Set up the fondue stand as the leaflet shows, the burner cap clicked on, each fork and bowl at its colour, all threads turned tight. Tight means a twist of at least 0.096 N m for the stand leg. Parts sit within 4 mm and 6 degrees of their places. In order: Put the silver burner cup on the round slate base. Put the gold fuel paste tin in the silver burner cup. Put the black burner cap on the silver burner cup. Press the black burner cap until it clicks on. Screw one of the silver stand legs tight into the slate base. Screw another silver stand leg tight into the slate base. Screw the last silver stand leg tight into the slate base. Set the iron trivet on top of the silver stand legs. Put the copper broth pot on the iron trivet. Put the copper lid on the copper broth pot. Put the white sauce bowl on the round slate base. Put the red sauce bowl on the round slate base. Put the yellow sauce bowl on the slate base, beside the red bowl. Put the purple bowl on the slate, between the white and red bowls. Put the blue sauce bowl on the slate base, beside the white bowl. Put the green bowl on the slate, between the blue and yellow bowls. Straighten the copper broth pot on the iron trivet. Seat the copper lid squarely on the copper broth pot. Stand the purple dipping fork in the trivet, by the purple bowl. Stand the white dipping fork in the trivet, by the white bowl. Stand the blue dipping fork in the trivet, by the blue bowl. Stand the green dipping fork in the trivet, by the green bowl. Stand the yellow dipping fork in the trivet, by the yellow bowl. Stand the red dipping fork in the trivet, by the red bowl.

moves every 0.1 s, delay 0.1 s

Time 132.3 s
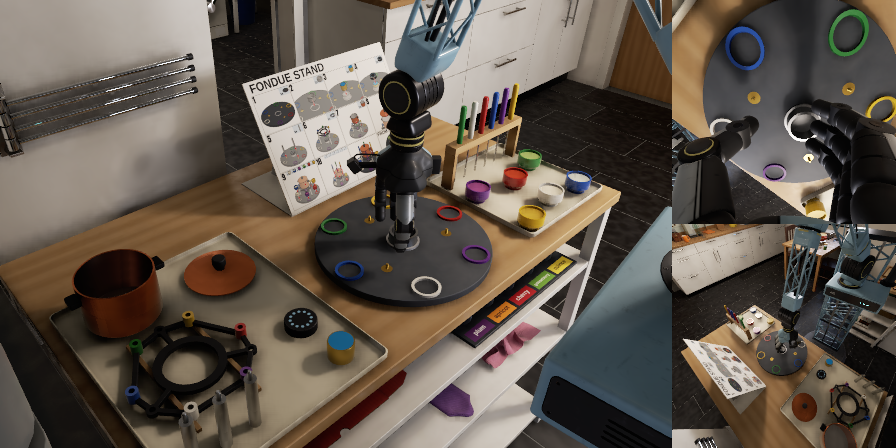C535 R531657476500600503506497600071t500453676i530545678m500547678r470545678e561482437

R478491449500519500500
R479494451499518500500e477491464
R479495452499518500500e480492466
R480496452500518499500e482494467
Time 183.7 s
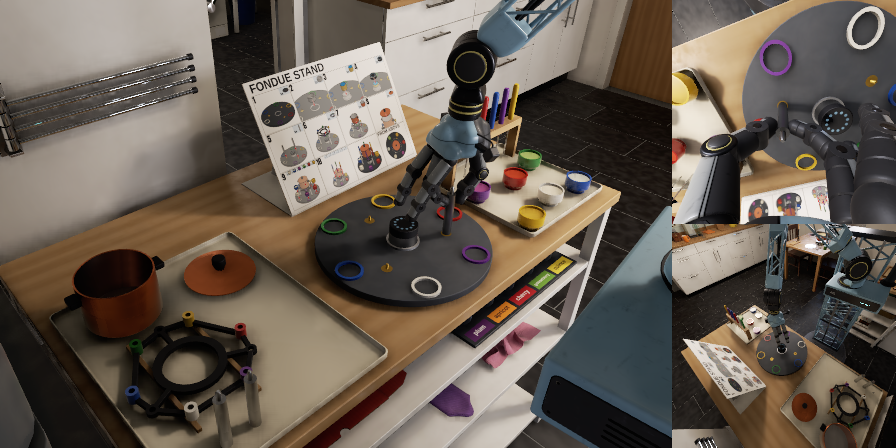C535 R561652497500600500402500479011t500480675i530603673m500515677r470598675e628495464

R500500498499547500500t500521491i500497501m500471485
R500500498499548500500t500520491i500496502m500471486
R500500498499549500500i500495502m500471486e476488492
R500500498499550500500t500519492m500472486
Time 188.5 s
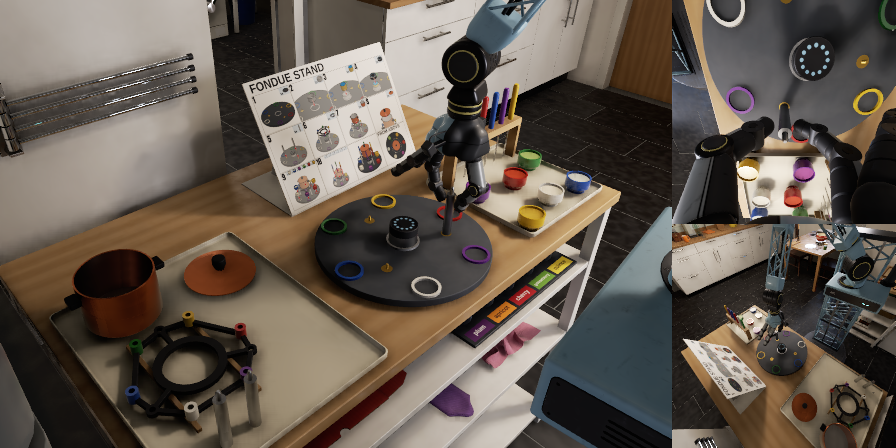C535 R561652497500600500423500564026t500474675i530625657m500523678r470624657e615488459

R500500499500452500500e526513509
R500500499500453500500
R501500499500454500500
R501500500501454501500e524513508
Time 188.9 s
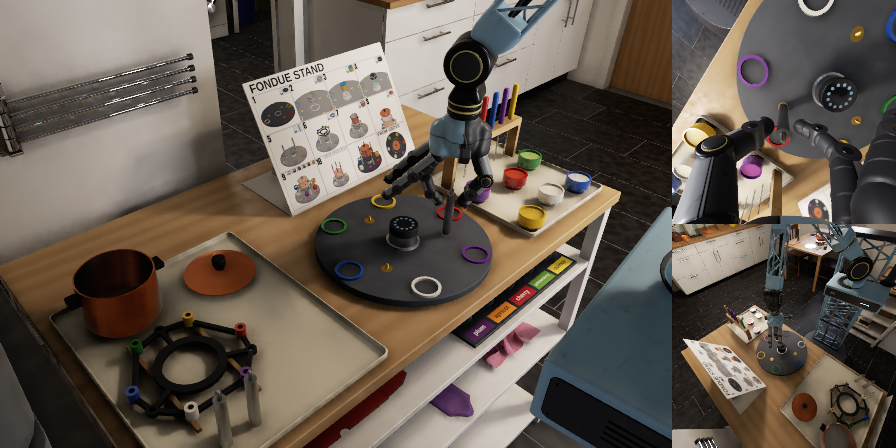C535 R561652496500600500400500497026t500474675i530625657m500523678r470624657e626494463

R500501500500455501500
R501500500500456500500
R501500500501457500500e520515506
R501500499501457500500
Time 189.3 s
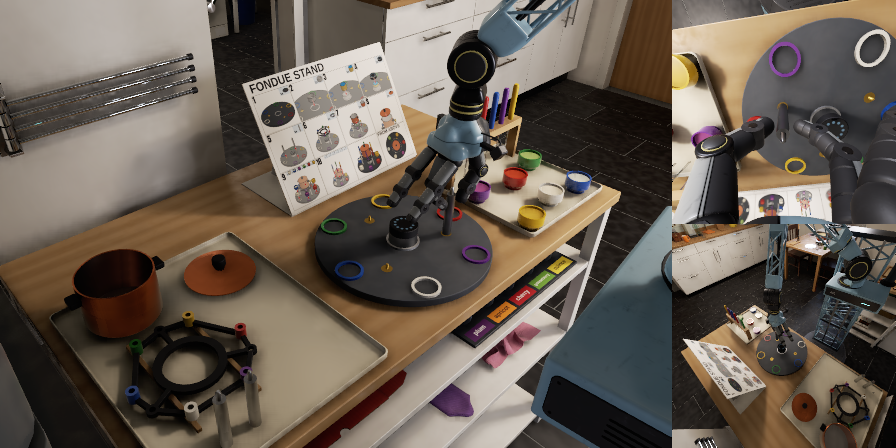C535 R561652497500600500425500434026t500474675i530625657m500523678r470625657e636500466

R501500500500457500500
R500500501500457500500e518516506
R500500501501457500500
R501500500501458500500e516515505
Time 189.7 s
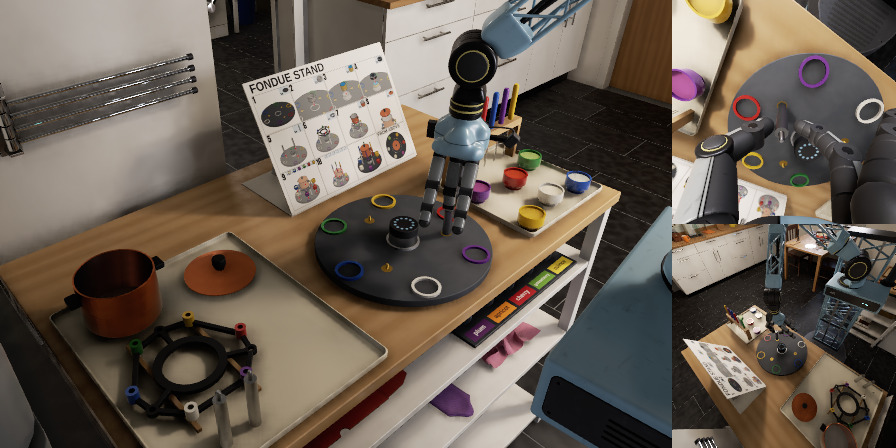C535 R562652497500600500482500402026t500474675i530625657m500523678r470625657e644507468

R500500500500459500500
R500501501500459500500
R500500501501459500500e513515504
R500500500501471500500
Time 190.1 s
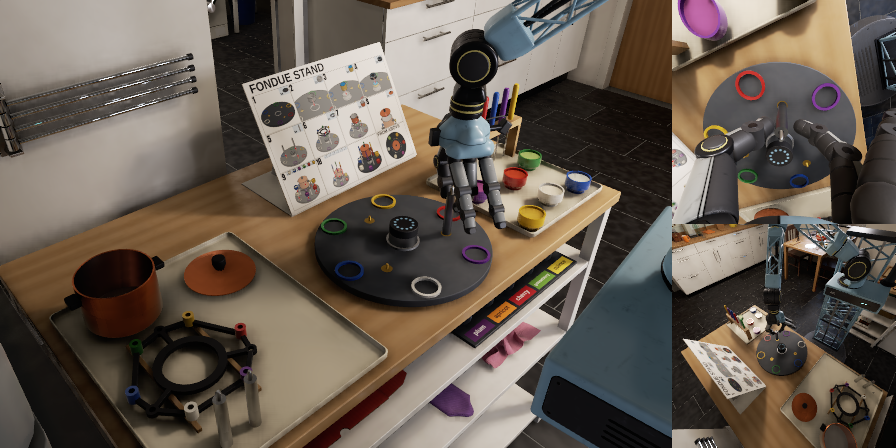C535 R562652497500600500544500410026t500474675i530625657m500523678r470625657e650513470

R500500500500488500500
R499500500
hold
Rm500499500
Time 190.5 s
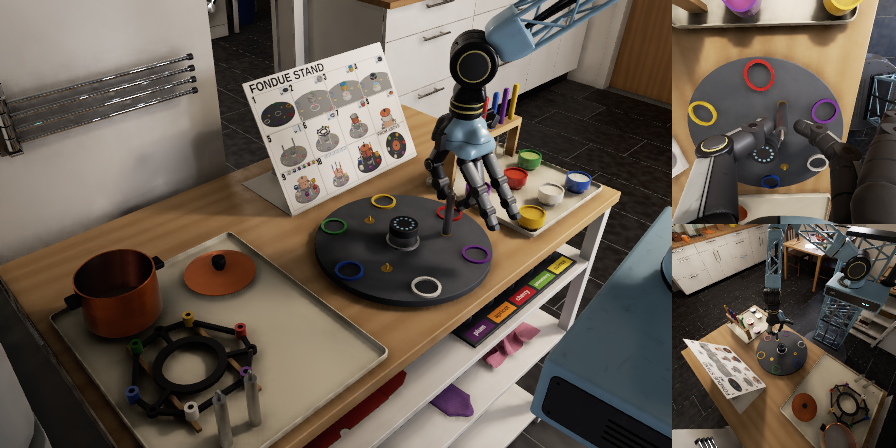C535 R562652497500600500560500420026t500474675i530625657m500523678r470624657e651514471

Rt500503500m500496500
Rt500504500m500495500
Rm500495500
Rt500501501m500495500
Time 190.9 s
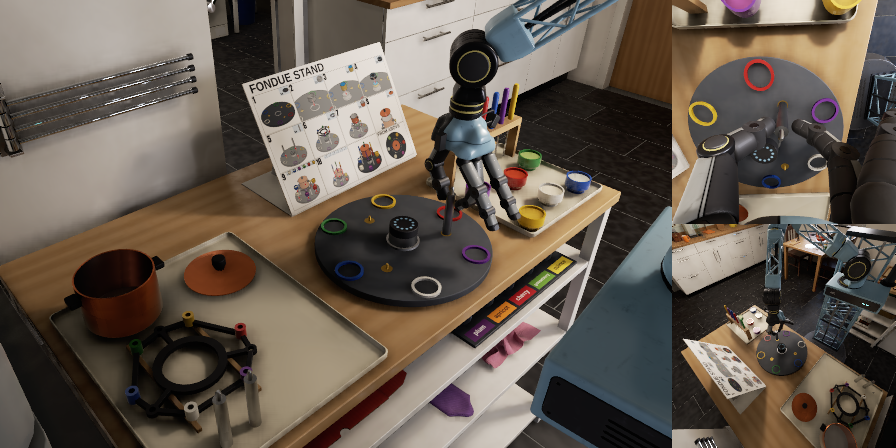C535 R562652497500600500560500420019t500477676i530625657m500519678r470624657e651514470

R500500500500501500500t500503499m500494498r500499501
Rt500512496i500497503m500482492r500496504
R500500499500513500500t500521491i500493506m500470484r500493506
R500500499500531500500t500523490i500491508m500469483r500493506
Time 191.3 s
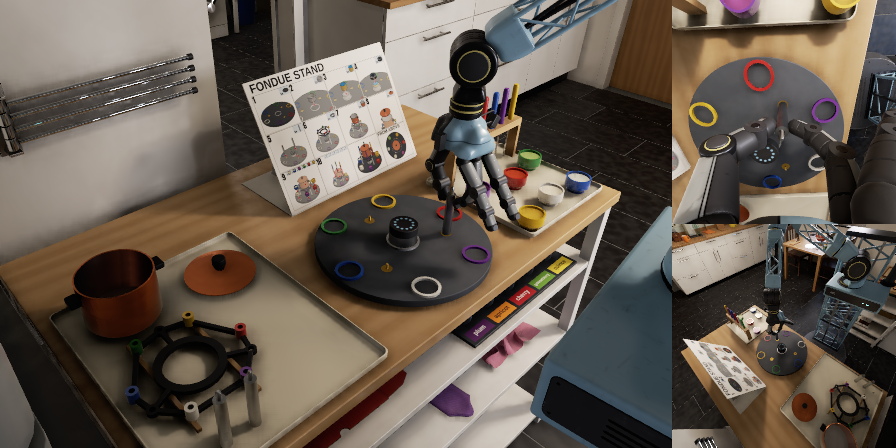C535 R562652497500600500553500415012t500479675i530622659m500514676r470622660e650513470

R500499499500540500500t500524489i500492507m500467482r500492506e489487496
R500499499499542500500i500492506m500468483r500492506
R501499499499542500500i500492506r500492506
R500499498500543500500t500523490i500494504r500492505e485484494
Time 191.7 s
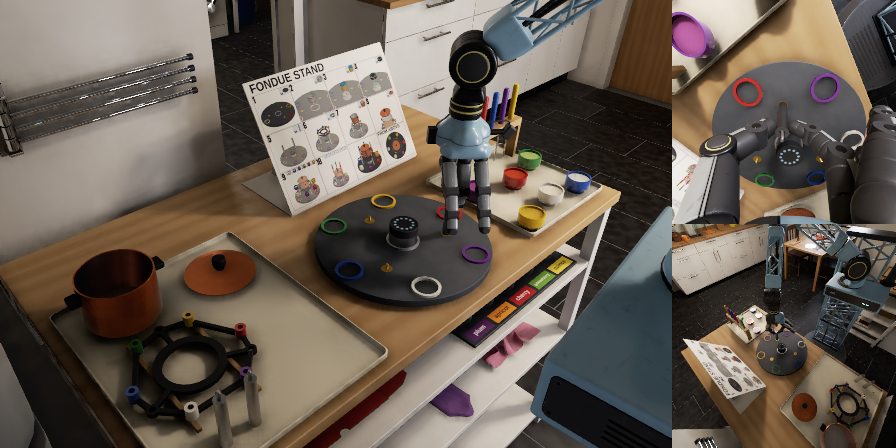C535 R561652497500600500493500400011t500480675i530612667m500514676r470612667e644507469

R500499498500543500500i500495503r500492505
R501499498499543500500i500498502m500469483r500492505
R501499498499543500500i500496502r500492505e483485494
R501499498499544500500i500495503r500492504
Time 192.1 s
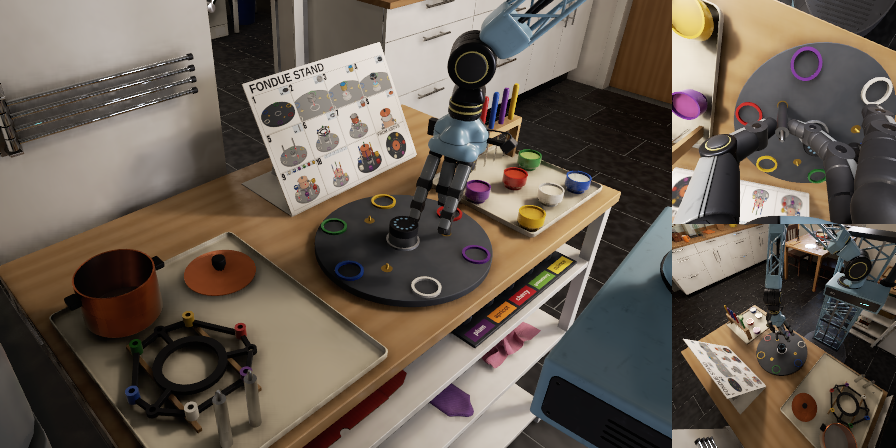C535 R561652497500600500433500426011t500479675i530607671m500514676r470603673e636501466

R501499498499544500500e481486494
R500499498499544499500t500522491i500495502m500469484
R501499497499545499500r500497501e479486492
R501499497500546500500
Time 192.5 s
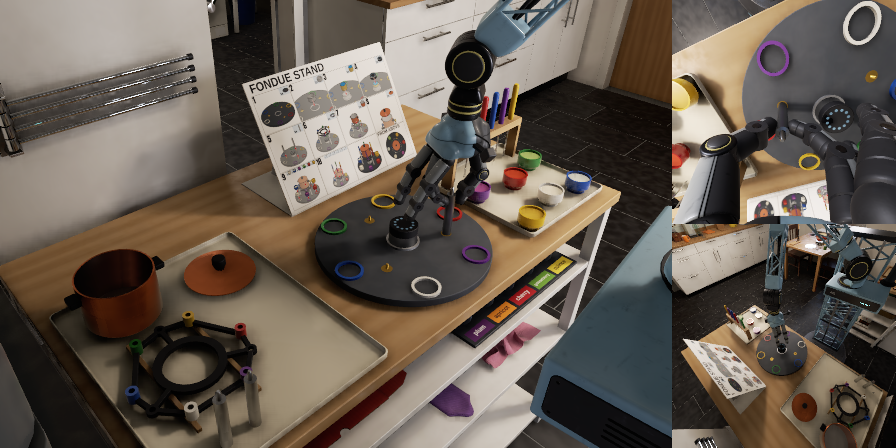C535 R561652497500600500401500484011t500480675i530600674m500514677r470597675e627495463

R501499497500547500500t500521491i500495502m500470484
R500500497499548500500e477488493
R500500498499548500500t500518492i500495502m500471486
R500500498499549500500m500472486
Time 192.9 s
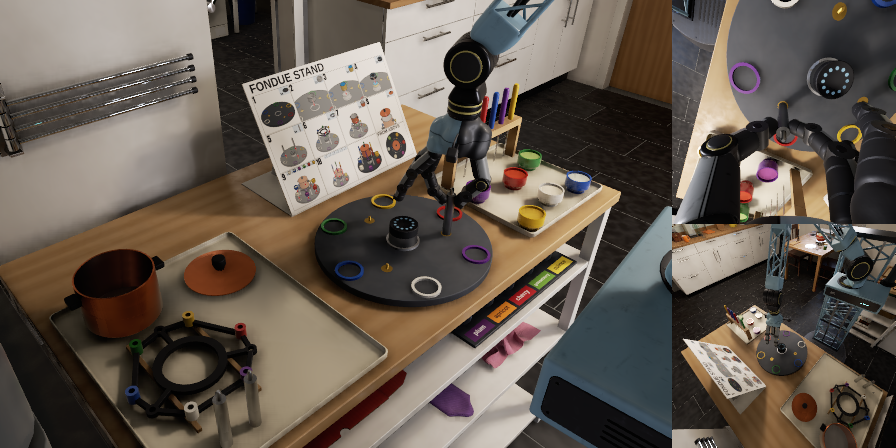C535 R561652497499600501416499554011t500481675i530596676m500515677r470595676e617489460

R500500498499550499500t500517493m500473487e475490491
R500500498499551499500
R500500498499553500500
R500500499499554500500
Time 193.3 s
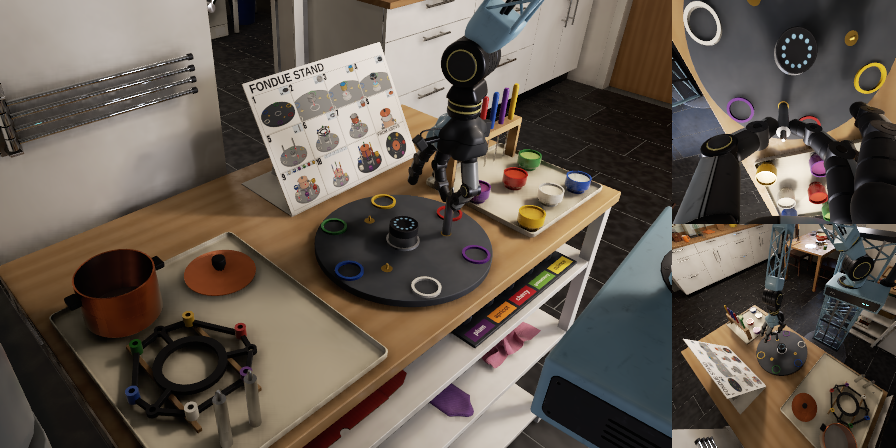C535 R561652498500600500479500598011t500481675i530594676m500515677r470595676e605485456

R501500499499555500500e475494491
R501500499499556500500
R501500499500556499500
R501500499500556499500e473496490
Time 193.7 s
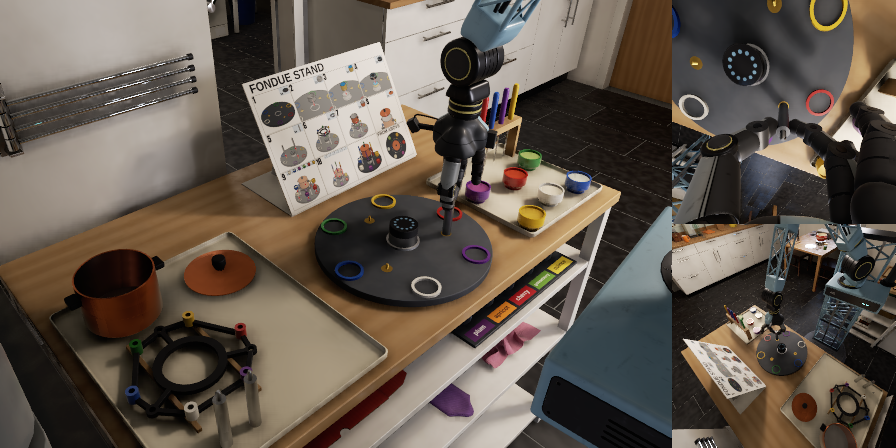C535 R561652498500600500559500581012t500480675i530594676m500515677r470595676e593482452

R502500499500557500500
R502500499499557500500
R502500499499557500500t500517493m500475488
R502500499500557500500e475499490
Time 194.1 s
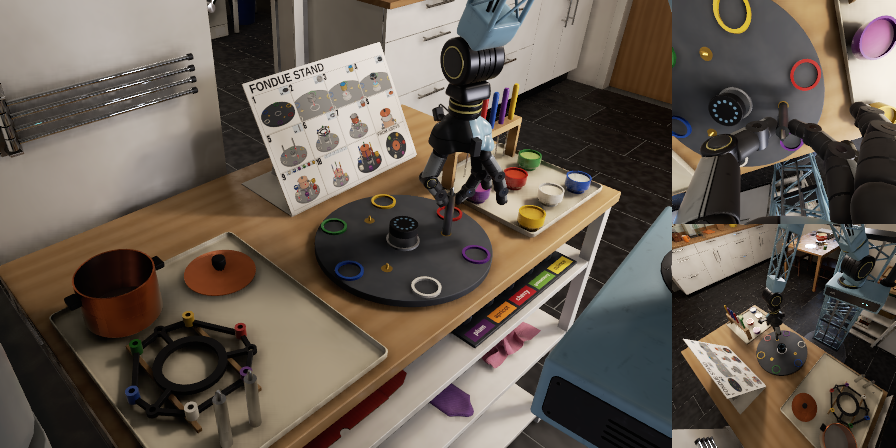C535 R561652498500600500600500507012t500480675i530594676m500514677r470595676e583481448

R503500499500557499500
R503500499500556499500t500517493
R502500499500556500500m500477489e476502490
R503500499500556500500
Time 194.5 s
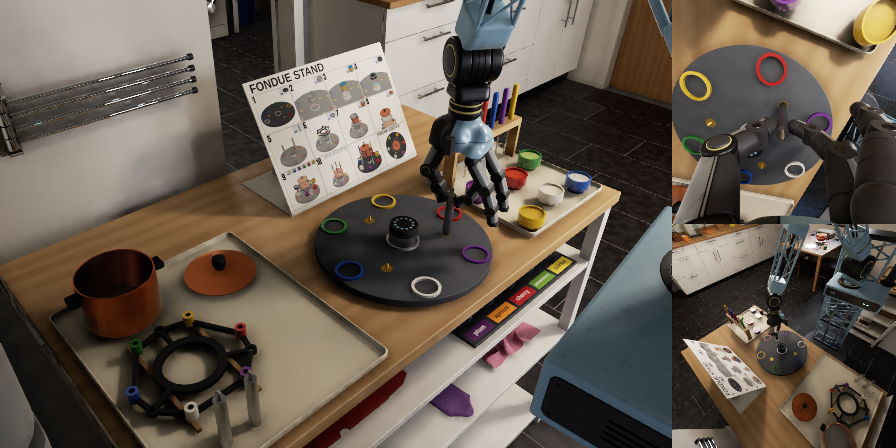C535 R561652497499600500570501429011t500479676i530594676m500514677r470595676e572481443

R502500498500540500500
R499500498500517499500
Rt500516493m500480490
Rt500515494m500481491
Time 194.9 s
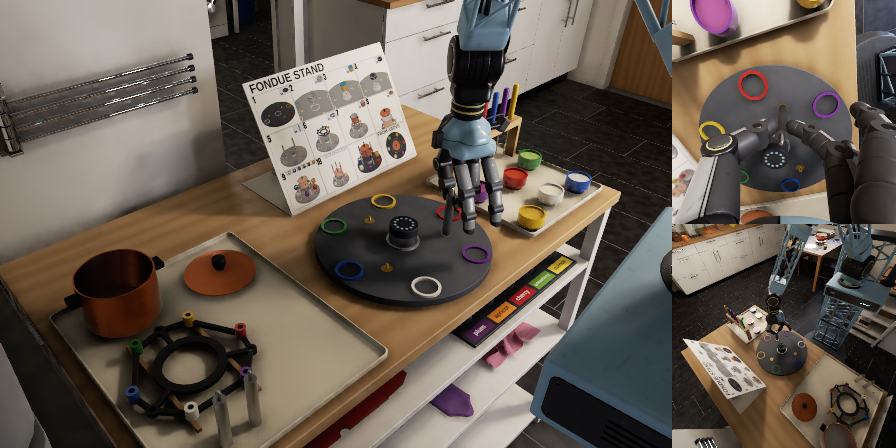C535 R562652497500600500539500408009t500480675i530594676m500513676r470595676e566482441

Rt500513494m500483492
Rt500506498m500492497
R499500498t500499500m500499500
R499500498500498500500m500501500
R499500498500497500500e496501498
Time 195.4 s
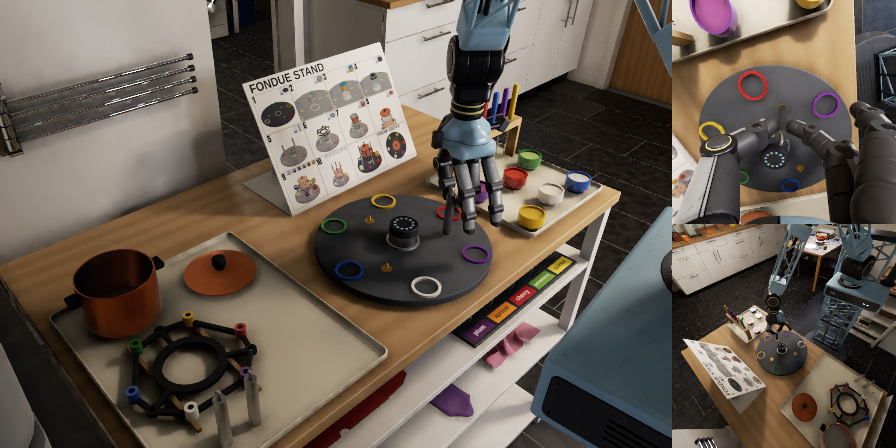C535 R562652497500600500540500408012t500478676i530594676m500513677r470595676e566482441

R499500499500484500500t500500499m500501500
R498500499500465500500t500499500m500502500
R499500500499454500500t500496500i500506498m500507500r500505497
R500500500499452500500t500496500i500515492m500509501r500516491
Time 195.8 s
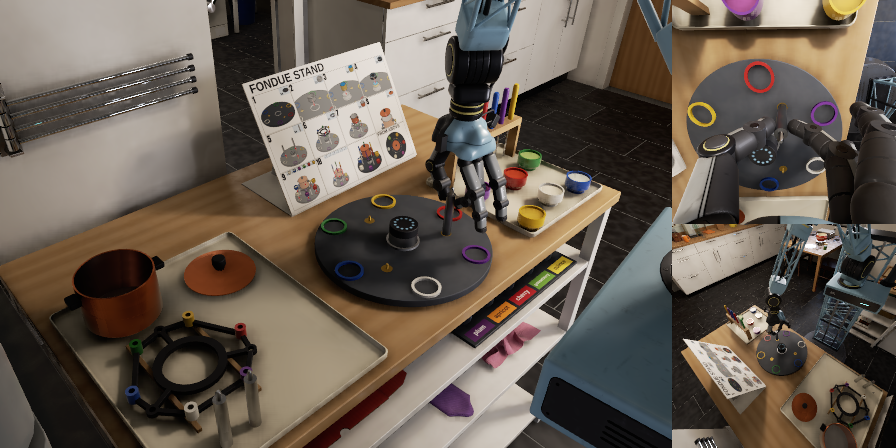C535 R562652497500600500575500433018t500476676i530596676m500516677r470596676e570482442

R499500500500452500500t500496500i500517491m500507501r500520488
R499500501500452500500t500497500i500519488r500518489
R499500501500466501500t500499500i500515489r500512492e519499508
R500500500500487501500t500502500i500512491r500509493
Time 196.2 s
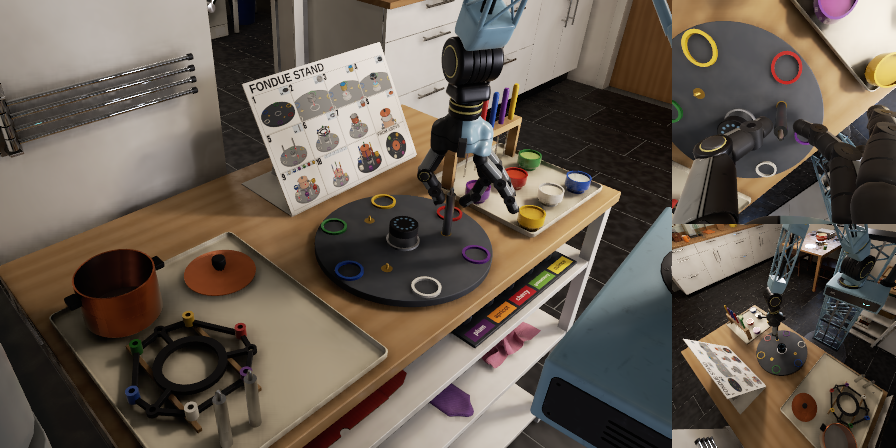C535 R561652497500600500600500493028t500472676i530617664m500523678r470617663e578481446

R500500500500498500500i500507494r500507494
Ri500504496
Ri500502498r500503497
Rt500503500m500497500r500502499
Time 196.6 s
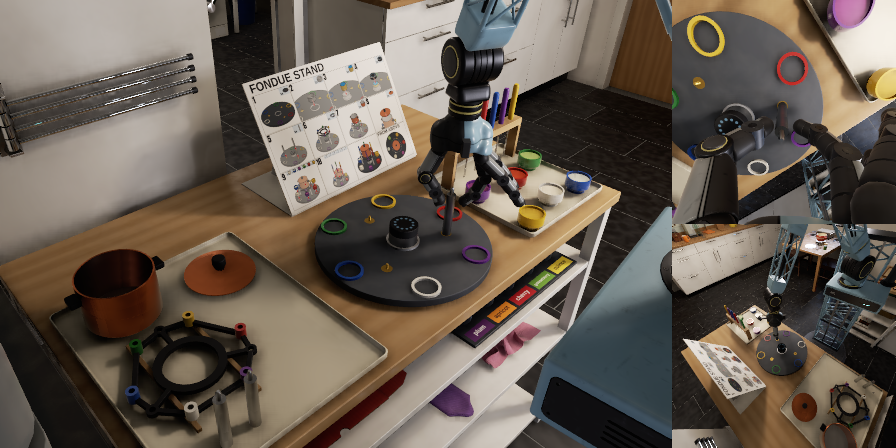C535 R561652498500600500600500495026t500474676i530623658m500523678r470623657e578481446

Rt500507500m500493500
R500499500500501500500t500510500m500496500
Rt500499500m500495500
Rm500495500
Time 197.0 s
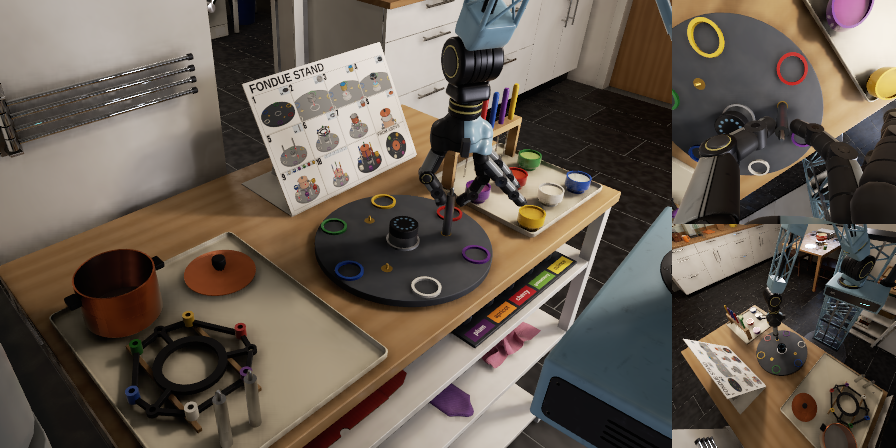C535 R561652498500600500600500494017t500478677i530625657m500518678r470625657e578481446

R501500500500501500500t500498499
R501500499500515500500t500508498i500499501m500495498r500499500
R501500499500533500500t500519494i500494505m500482491r500497503
R501500499500544500500t500528489i500493506m500469482r500494505e483501494
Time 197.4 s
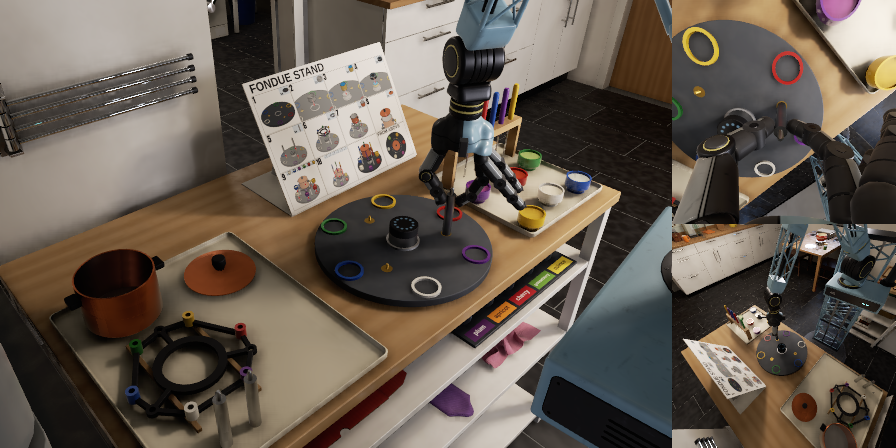C535 R561652497500600500595500470013t500477676i530624658m500514677r470621660e575481444

R502500499500548500500t500530486i500492506m500464478r500493506
R502500499500549500500t500529486i500492506m500464478r500491507
R502500499500548500500i500492506m500464479r500492506
R501499498500534500500t500528487i500492505r500493505
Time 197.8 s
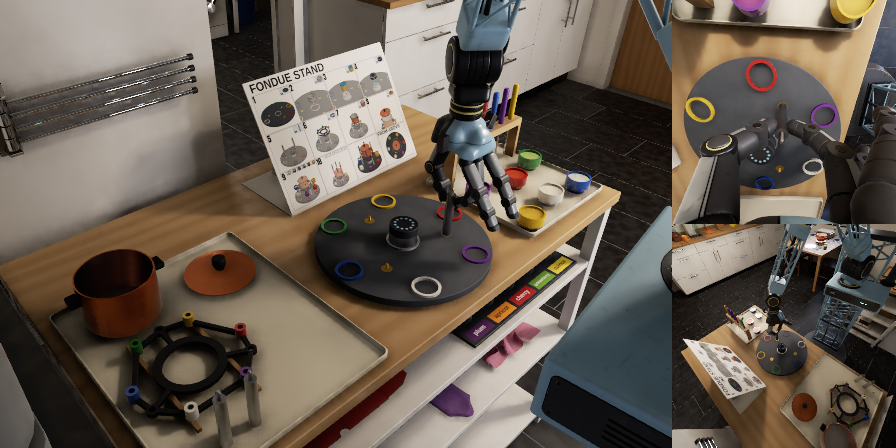C535 R562652497499600500551500414009t500480675i530614665m500512676r470613667e566482441

R500499498i500492505r500495503
Ri500492505m500466480r500496503e500500499
R499499498500500499500t500526488i500492505r500496502
Ri500492505m500467481r500496502
